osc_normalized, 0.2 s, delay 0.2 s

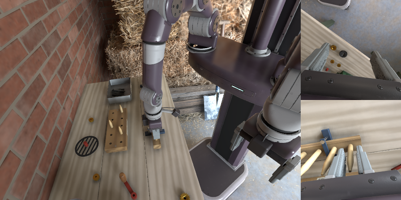R 403 -87 93, -1 0 -100, 46 89 0, 27. L 322 246 274, 0 0 -100, 0 100 0, 94. Base. Camera 624 290 684, -37 -65 -67, -83 56 -9

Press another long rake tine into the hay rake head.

[0.001, 0.004, 0.261, 0.000, 0.000, 0.000, 0.43, 0.000, 0.000, 0.000, 0.000, 0.000, 0.000, -1.00, 0.000, 0.000, 0.000]
